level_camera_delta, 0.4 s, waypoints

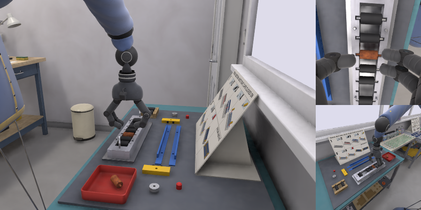R -106 361 864, 0 100 0, -99 0 16, 42, tips 0 -33 158, 15 32 160, -15 32 160. Base. Camera 442, 0 30 95, 100 -1 0

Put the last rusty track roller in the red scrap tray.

R501529501500499500499t500500500i500500500m500500500 B500500500
